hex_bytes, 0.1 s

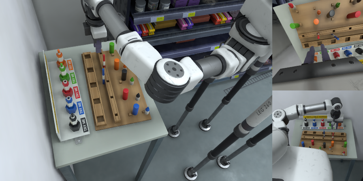R -84 628 626, 0 100 -1, 33 0 -94, 22. Base. Camera 776, 9 82 56, 99 -11 0

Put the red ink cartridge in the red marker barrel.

84381685E800800800CBF800800800
